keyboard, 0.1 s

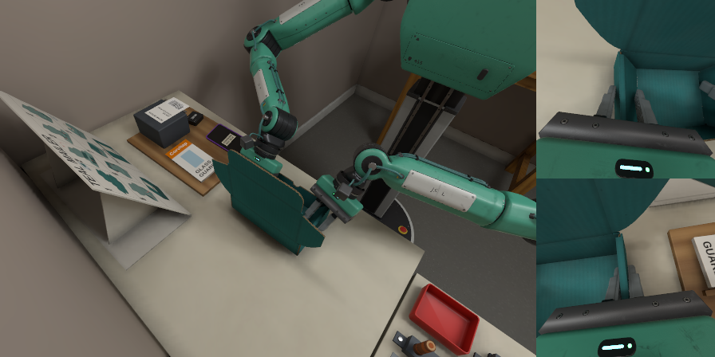R -30 602 445, -41 77 -49, -80 -4 60, 10. L 139 577 333, -51 80 -32, -65 -11 75, 32. Base. Camera 626, 5 77 64, 100 -6 0

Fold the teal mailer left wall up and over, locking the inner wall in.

R> x3 L> f1 s1 k1 x1
